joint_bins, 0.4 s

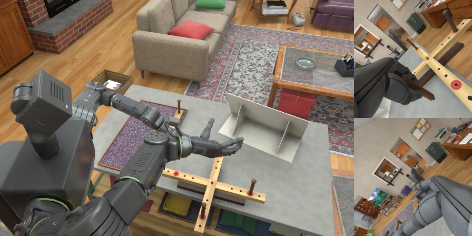R joints 139 24 -117 118 -144 65 26, 560 22 602, 68 73 -1, 72 -68 -15, 81, tips 13 -10 103, 18 89 104, 3 90 105, -11 90 102, -24 88 86. L joints -27 69 9 128 51 -41 14, 429 316 188, 19 -4 -98, -90 40 -19, 8, tips 12 -28 105, 18 -51 106, 3 -47 106, -11 -42 102, -23 -44 91. Torso joints 876. Base. Camera 416 -528 1165, 1 73 -68, 100 -2 -1

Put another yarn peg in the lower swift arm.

128 128 128 128 128 128 128 255 128 128 128 128 128 128 128 128 128 128 128 128 128 128 128 182 126 69 124 148 121 101 0 128 128 128 128 128 128 128 128 128 128 128 128 128 128 128 128 128 128 128
